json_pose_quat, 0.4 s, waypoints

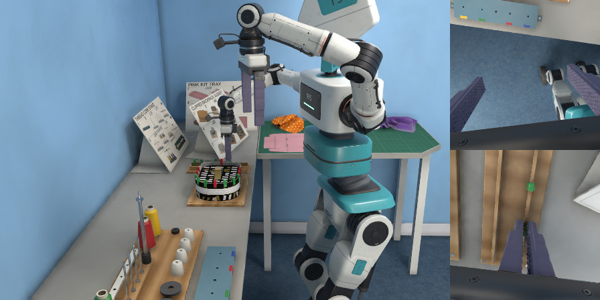R 370 -442 51, 0 0 -100, -28 -96 0, 7. L 431 329 463, 0 0 -100, 0 -100 0, 128. Base. Camera 705 1496 790, -15 -93 -34, -98 18 -4
{"right": {"position": [0.370, -0.442, 0.051], "rotation": [0.000, 0.990, -0.141, 0.000], "gripper": 0.007}, "left": {"position": [0.431, 0.329, 0.463], "rotation": [0.000, 1.000, 0.000, 0.000], "gripper": 0.128}, "base": [0.000, 0.000, 0.000]}

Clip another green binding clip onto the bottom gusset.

{"right": {"position": [0.373, -0.396, 0.099], "rotation": [0.001, 0.981, -0.194, 0.000], "gripper": 0.000}, "left": {"position": [0.430, 0.329, 0.463]}}
